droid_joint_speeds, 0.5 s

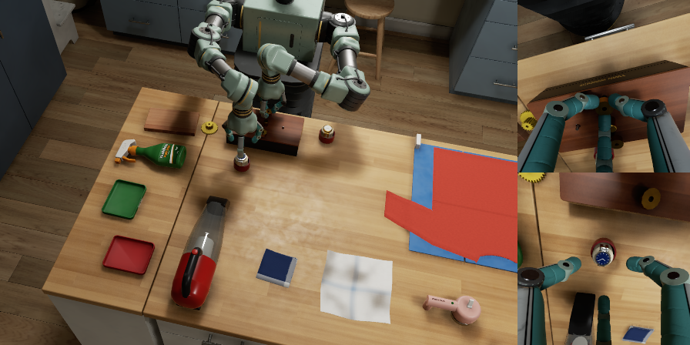R joints 111 1 -100 47 -109 119 116, 602 -16 125, 0 1 -100, 36 93 1, 67, tips 0 -42 146, 36 21 147, -36 21 147. L joints 95 16 -70 109 -131 139 149, 405 30 89, 0 0 -100, -28 96 0, 17, tips 0 15 146, 12 -8 145, -18 -9 146. Torso joints 266. Base. Camera 1658 226 1439, -59 -10 -80, -22 98 3

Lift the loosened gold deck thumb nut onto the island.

[0.00, 0.00, 0.00, 0.00, 0.00, 0.00, 0.00, 0.72, 0.000, 0.031, 0.000, -0.028, -0.017, 0.000, 0.027, -0.016, 0.000, 0.16, 0.23, -0.12, -0.06, 0.20, -0.14, -1.05, 0.98, 0.000, 0.000, 0.000, 0.000, 0.000, 0.000, 0.000, 0.000, 0.000, 0.000, 0.000, 0.000, 0.000]
